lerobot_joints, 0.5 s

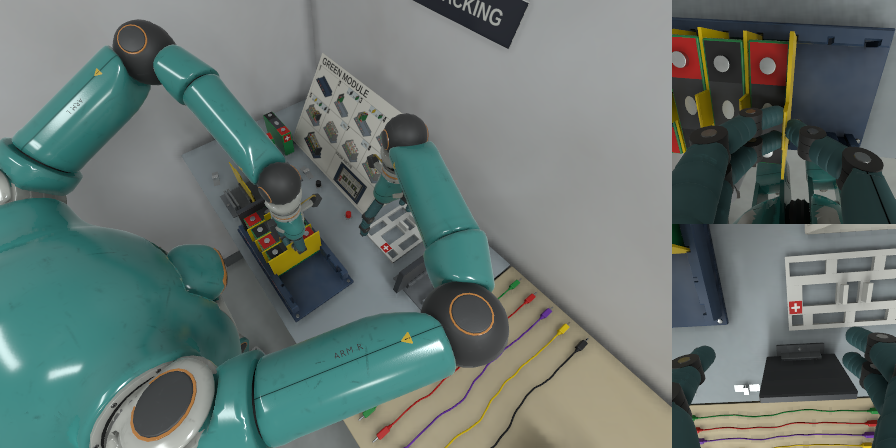R joints 94 59 -72 90 -83 91 -114, 511 -198 186, 0 0 -100, 97 -25 0, 107, tips 0 -67 146, 12 58 147, -12 57 147. L joints 124 25 -101 103 -70 66 -10, 341 -52 134, 2 8 -100, -25 -96 -9, 0, tips 0 8 145, 12 -7 146, -12 -7 146. Torso joints 477. Base. Camera 143 -369 770, 40 36 -84, 64 -77 -2
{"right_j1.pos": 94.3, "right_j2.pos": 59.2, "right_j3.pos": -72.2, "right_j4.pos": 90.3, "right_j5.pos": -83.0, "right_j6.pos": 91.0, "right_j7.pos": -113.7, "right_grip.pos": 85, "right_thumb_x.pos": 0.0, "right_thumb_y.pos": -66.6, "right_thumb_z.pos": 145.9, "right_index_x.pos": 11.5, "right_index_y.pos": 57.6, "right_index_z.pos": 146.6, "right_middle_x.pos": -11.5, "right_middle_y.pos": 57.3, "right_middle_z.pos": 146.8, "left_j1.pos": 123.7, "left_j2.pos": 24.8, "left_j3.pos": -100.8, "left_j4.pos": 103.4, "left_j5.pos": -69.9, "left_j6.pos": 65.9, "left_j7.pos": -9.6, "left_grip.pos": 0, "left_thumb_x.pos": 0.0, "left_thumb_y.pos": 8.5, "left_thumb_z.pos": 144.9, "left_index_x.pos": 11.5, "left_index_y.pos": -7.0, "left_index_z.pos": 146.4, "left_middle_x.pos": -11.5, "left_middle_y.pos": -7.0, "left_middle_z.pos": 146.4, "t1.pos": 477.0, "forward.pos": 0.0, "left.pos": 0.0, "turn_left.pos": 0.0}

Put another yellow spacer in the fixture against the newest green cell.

{"right_j1.pos": 94.2, "right_j2.pos": 59.0, "right_j3.pos": -72.3, "right_j4.pos": 89.9, "right_j5.pos": -83.0, "right_j6.pos": 90.9, "right_j7.pos": -113.8, "right_grip.pos": 55, "right_thumb_x.pos": 0.0, "right_thumb_y.pos": -48.9, "right_thumb_z.pos": 146.0, "right_index_x.pos": 11.5, "right_index_y.pos": 34.7, "right_index_z.pos": 146.6, "right_middle_x.pos": -11.5, "right_middle_y.pos": 35.0, "right_middle_z.pos": 146.7, "left_j1.pos": 122.5, "left_j2.pos": 23.2, "left_j3.pos": -102.8, "left_j4.pos": 102.9, "left_j5.pos": -71.3, "left_j6.pos": 63.7, "left_j7.pos": -9.1, "left_grip.pos": 0, "left_thumb_x.pos": 0.0, "left_thumb_y.pos": -0.9, "left_thumb_z.pos": 140.8, "left_index_x.pos": 11.5, "left_index_y.pos": 0.4, "left_index_z.pos": 143.2, "left_middle_x.pos": -11.5, "left_middle_y.pos": 0.5, "left_middle_z.pos": 143.2, "t1.pos": 477.6, "forward.pos": 0.0, "left.pos": 0.2, "turn_left.pos": 0.0}
